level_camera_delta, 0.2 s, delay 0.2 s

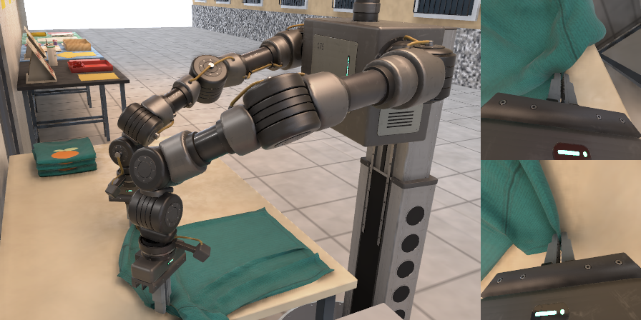R -268 568 990, 0 100 0, -100 0 7, 5. L -145 568 678, 0 100 1, -42 1 -91, 4. Base. Camera 583, 0 36 93, 100 -1 0

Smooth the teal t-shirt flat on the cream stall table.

R500501500500500500502 L499501499499500500496 B500500500
